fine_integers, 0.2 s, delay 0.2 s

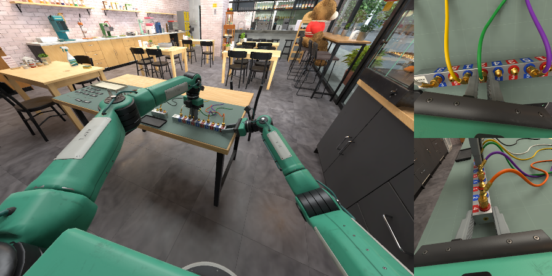R 767 90 20, 12 92 -38, 99 -13 0, 35. L 799 279 49, -1 0 -100, -42 -91 0, 16. Camera 139 23 474, 74 20 -64, 26 -97 0
76731,9010,2031,-16042,-14051,-10701,3475,79884,27932,4895,-30671,6765,112,1560

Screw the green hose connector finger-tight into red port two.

76713,9028,2014,-16025,-14070,-10678,2443,79805,27973,4863,-27690,14792,149,861
